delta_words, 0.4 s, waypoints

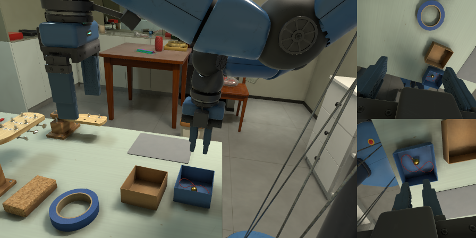R 72 325 501, 0 100 0, -97 0 24, 22. L -157 156 373, 0 100 0, 2 0 100, 94. Camera 483, 3 45 89, 100 -6 0

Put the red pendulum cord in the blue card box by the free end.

done
